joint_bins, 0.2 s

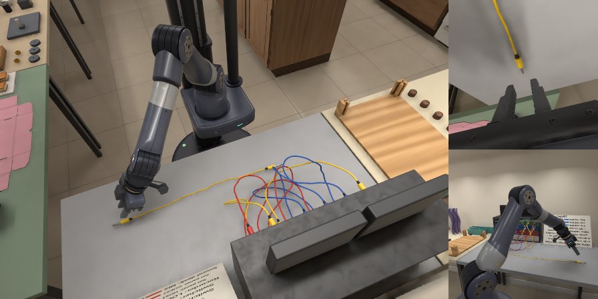R joints 37 41 75 -37 46 72, 470 -435 83, 3 -58 -82, 100 4 1, 27. Torso joints 387. Base. Camera 927 -212 886, -56 16 -82, 36 93 -6

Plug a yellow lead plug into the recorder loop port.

130 139 127 121 122 139 61 128 128 128 128
